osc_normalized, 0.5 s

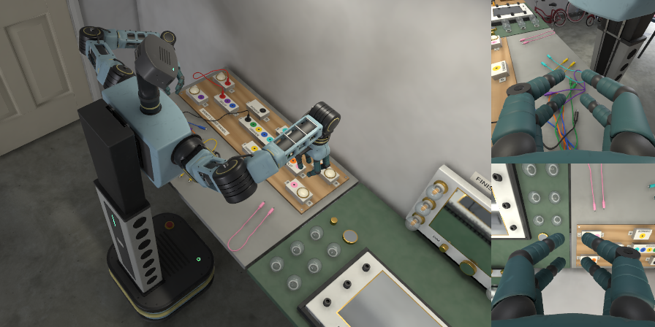R 322 -458 390, 0 0 -100, 0 100 0, 20, tips 19 -18 131, 19 18 131, -19 18 131, -19 -18 131. L 291 243 202, -46 -80 -37, -87 50 0, 19, tips 19 18 131, 19 -18 131, -19 -17 131, -19 18 131. Base. Camera -455 -930 1500, 44 43 -79, 75 -65 7

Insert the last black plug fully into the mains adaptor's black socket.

[0.002, 0.000, -0.001, 0.000, 0.000, 0.000, 0.64, 0.000, 0.000, 0.000, 0.000, 0.000, 0.000, 0.000, 0.000, 0.000, 0.000, 0.000, 0.000, 0.007, 0.008, -0.466, -0.092, 0.068, -0.169, 0.65, 0.000, 0.000, 0.000, 0.000, 0.000, 0.000, 0.000, 0.000, 0.000, 0.000, 0.000, 0.000, 0.000, 0.000, 0.000]
